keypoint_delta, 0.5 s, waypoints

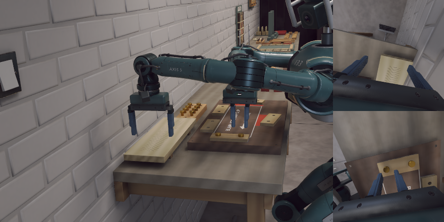R 224 437 1361, -4 100 -7, -95 -2 31, 32. L -70 396 1211, 1 100 1, -95 0 30, 110. Base. Camera 523, -2 27 96, 100 6 0

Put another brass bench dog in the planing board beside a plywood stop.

R449496681508500519508500519 L500500500 B500500500
